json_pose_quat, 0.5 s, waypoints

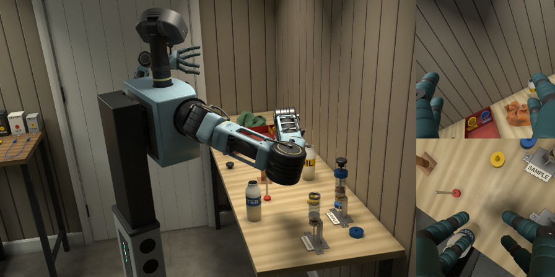R 401 -189 212, 18 22 -96, 21 -96 -19, 40, tips 18 -28 131, 19 28 131, -19 29 131, -19 -28 131. L 369 389 515, 88 -47 -7, -46 -78 -43, 112, tips 19 66 131, 19 -66 131, -19 -66 131, -19 66 131. Base. Camera -435 -1293 902, 41 83 -38, 88 -47 -8
{"right": {"position": [0.401, -0.189, 0.212], "rotation": [0.104, -0.985, -0.094, -0.099], "gripper": 0.040, "thumb": [0.018, -0.028, 0.131], "index": [0.019, 0.028, 0.131], "middle": [-0.019, 0.029, 0.131], "ring": [-0.019, -0.028, 0.131]}, "left": {"position": [0.369, 0.389, 0.515], "rotation": [0.017, 0.653, -0.331, 0.681], "gripper": 0.112, "thumb": [0.019, 0.066, 0.131], "index": [0.019, -0.066, 0.131], "middle": [-0.019, -0.066, 0.131], "ring": [-0.019, 0.066, 0.131]}, "base": [0.000, 0.000, 0.000]}

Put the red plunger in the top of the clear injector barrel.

{"right": {"position": [0.412, -0.069, 0.178], "rotation": [0.122, -0.898, -0.367, -0.210], "gripper": 0.041, "middle": [-0.019, 0.028, 0.131]}, "left": {"rotation": [0.017, 0.652, -0.331, 0.681]}}
